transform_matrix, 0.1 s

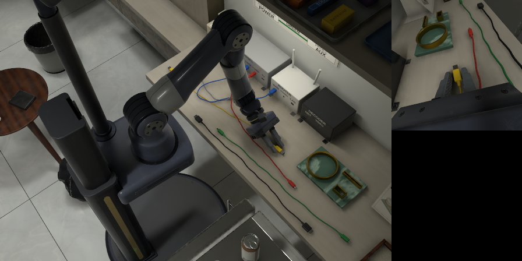R 441 -196 18, 10 -78 -61, -99 -14 0, 25. Camera -165 -816 1418, 24 51 -83, 84 -54 -9
matrix: 0.086 -0.991 0.105 0.441 -0.606 -0.136 -0.783 -0.196 0.790 0.004 -0.612 0.018; gripper: 0.025

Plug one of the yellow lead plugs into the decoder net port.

matrix: 0.086 -0.991 0.105 0.441 -0.607 -0.136 -0.783 -0.196 0.790 0.004 -0.613 0.017; gripper: 0.000
